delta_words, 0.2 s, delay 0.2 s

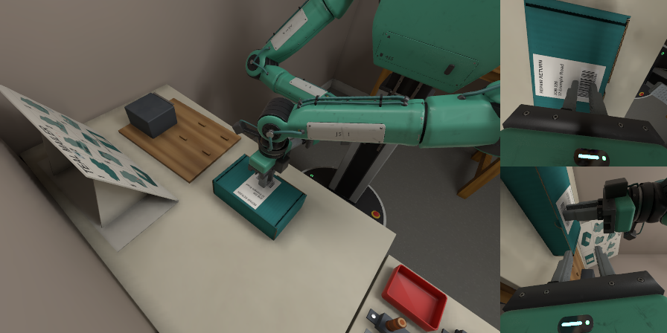R 125 507 508, -86 19 -48, -14 -98 -15, 40. L 76 547 410, -1 100 0, 65 0 76, 19. Base. Camera 626, 5 77 64, 100 -6 0

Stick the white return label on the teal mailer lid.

R right 0 tipaway 0 open 54 L right 27 up 53 near 22 ccw 5 open 39 B500500500
